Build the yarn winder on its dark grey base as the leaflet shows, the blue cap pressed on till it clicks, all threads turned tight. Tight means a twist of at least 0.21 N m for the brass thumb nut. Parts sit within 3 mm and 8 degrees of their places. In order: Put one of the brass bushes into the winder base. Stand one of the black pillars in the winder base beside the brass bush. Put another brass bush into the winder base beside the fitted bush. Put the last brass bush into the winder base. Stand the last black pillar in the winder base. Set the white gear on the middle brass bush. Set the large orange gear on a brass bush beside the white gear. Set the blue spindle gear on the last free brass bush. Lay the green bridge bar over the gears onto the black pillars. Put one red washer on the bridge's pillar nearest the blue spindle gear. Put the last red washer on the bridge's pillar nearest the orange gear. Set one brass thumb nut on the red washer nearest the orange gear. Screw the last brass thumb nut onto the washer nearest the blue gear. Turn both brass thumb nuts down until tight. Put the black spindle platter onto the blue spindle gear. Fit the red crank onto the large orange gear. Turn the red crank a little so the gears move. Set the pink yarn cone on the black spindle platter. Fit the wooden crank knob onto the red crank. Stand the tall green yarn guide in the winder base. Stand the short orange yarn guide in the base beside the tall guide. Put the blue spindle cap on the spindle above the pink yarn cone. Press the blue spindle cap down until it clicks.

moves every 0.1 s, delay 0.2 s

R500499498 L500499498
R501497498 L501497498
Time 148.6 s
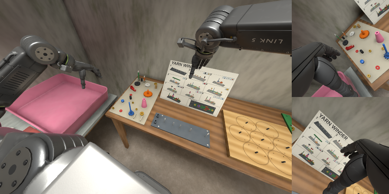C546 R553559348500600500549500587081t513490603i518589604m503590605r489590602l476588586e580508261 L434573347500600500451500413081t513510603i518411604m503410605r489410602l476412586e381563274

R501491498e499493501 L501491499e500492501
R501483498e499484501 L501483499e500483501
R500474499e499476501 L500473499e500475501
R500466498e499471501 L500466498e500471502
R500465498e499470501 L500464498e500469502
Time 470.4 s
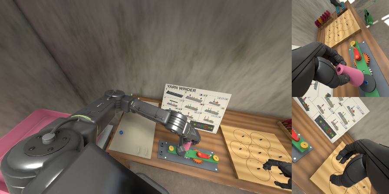C546 R623622261500600500507500600034t512516604i520562605m505562605r491534555l482533550e614545172 L552626293502600499400502495019t513478604i520447605m505446605r492464547l482465542e461588328

hold
hold
hold
L499508499
L499516499
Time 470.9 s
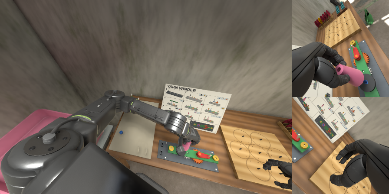C546 R623622261500600500507500600034t512516604i520562605m505562605r491534555l482533550e614545172 L552627293502600499400502495019t513478604i520447605m505446605r492464547l482465542e461588328

L499524499
L498528500
L498529500
L498530500
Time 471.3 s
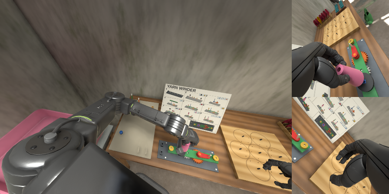C546 R623622261500600500507500600034t512516604i520562605m505562605r491534555l482533550e614545172 L552633293502600499400502495019t513478604i520447605m505446605r492464547l482465542e460591327

L498528499
L499526499
L499517499
hold
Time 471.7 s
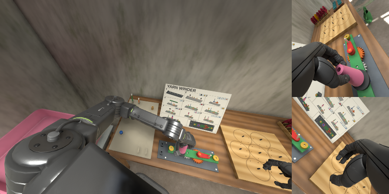C546 R623622261500600500507500600034t512516604i520562605m505562605r491534555l482533550e614545172 L552642293502600499400502495019t513478604i520447605m505446605r492464547l482465542e459595324

hold
hold
hold
hold
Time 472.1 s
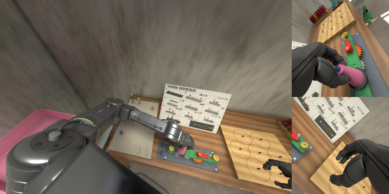C546 R623622261500600500507500600034t512516604i520562605m505562605r491534555l482533550e614545172 L552644293502600499400502495019t513478604i520447605m505446605r492464547l482465542e459596323

L499500500
L499500500500499500500
L499501500500496500500
L498500499500492500500t499490497i499505498
L498500499500489500500
L498500499500487500500
L499500500500486500500
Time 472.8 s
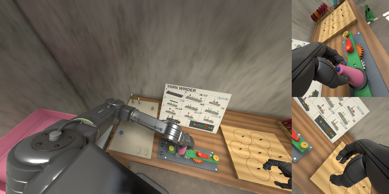C546 R623622261500600500507500600034t512516604i520562605m505562605r491534555l482533550e614545172 L552644293502600499401502489019t511478604i520448605m505446605r492464547l482465542e459598323

L499500500500486500500
L499500500500490500500
Lt502489498
hold
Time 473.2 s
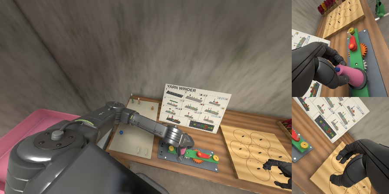C546 R623622261500600500507500600034t512516604i520562605m505562605r491534555l482533550e614545172 L552644293502600499403501475019t511478604i520448605m505446605r492464547l482465542e460601320

hold
hold
Lt501494499i500502499m500503499
Lt499500500i500501500m500501500
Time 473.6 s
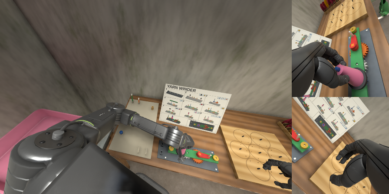C546 R623622261500600500507500600034t512516604i520562605m505562605r491534555l482533550e614545172 L552644293502600499404501473019t512478604i520448605m505446605r492464547l482465542e460601320

Lt500501500i500499500m500499500
Lt500502500i500498500m500498500
Lt500502500i500497500m500497500
Lt500502500i500497500m500497500
Lt501504500i500493500m500495500r500501503l500501503
Lt501503500
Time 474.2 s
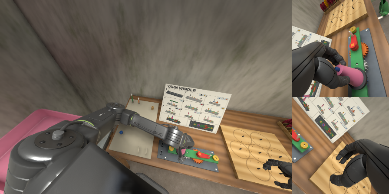C546 R623622261500600500507500600034t512516604i520562605m505562605r491534555l482533550e614545172 L552645293502600499404501473024t511481604i520445605m505443605r492464547l482465542e460602320

Li500495500m500497500r500501506l501502505
Lr500501504l500501502
L499493500r500500503l501502503
L499481500r500500502
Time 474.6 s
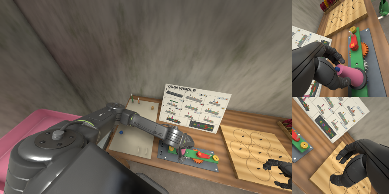C546 R623622261500600500507500600034t512516604i520562605m505562605r491534555l482533550e614545172 L552645293502600499404501473033t512484604i520439605m505438605r492465552l482467546e460602320

L494472510t500499500i500501500m500501500r500501502l500500503
L486470527r500500502l500500501
L478476545r500500501l500500501
L473483557500499500500r500500501l500500501
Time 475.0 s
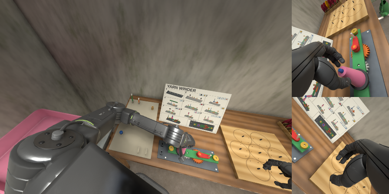C546 R623622261500600500507500600034t512516604i520562605m505562605r491534555l482533550e614545172 L551639295502600499404502473033t512483604i520439605m505439605r492466554l482468549e458599322

L471488563e459470515
L470491565e460470512
L470493567501500500500e462470509
L469494566
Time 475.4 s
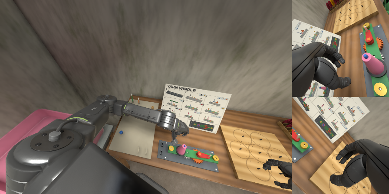C546 R623622261500600500507500600034t512516604i520562605m505562605r491534555l482533550e615545171 L544634311502600499404501473031t512483604i520439605m505439605r492466556l482468550e446590327

L469495567
L469495567
L469497567
L469497567
